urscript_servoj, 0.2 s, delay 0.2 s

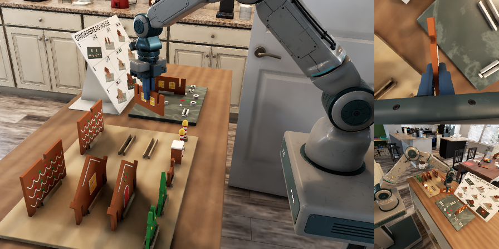R joints 2 41 -24 85 19 59 7, 612 -167 98, -2 1 -100, -60 -80 0, 6. Torso joints 525. Base. Camera 363 773 513, 11 -88 -47, -99 -15 6
servoj([0.0295, 0.7202, -0.4140, 1.4805, 0.3247, 1.0283, 0.1157])
rq_move(240)
set_torso([0.525])
set_base([0.000, 0.000, 0.0000])

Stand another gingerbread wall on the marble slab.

servoj([0.1609, 0.7559, -0.3720, 1.3909, 0.2794, 1.0801, -0.2392])
rq_move(254)
set_torso([0.524])
set_base([0.000, 0.000, 0.0003])
